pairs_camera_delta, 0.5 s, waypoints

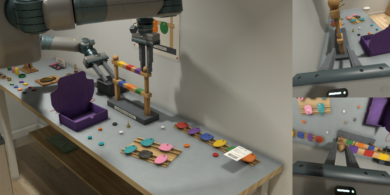R 0 -129 1728, 2 92 40, -72 -26 65, 29. L -186 -96 1990, 57 71 -41, -76 27 -59, 42. Base. Camera 826, -2 -92 -40

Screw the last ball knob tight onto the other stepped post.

R: position x=+0 y=-1 z=-1 rotation rx=+1.4 ry=+67.0 rz=+28.4 grip=-6 | L: position x=+0 y=+0 z=+0 | base forward=+0 left=+0 turn_left=+0.0
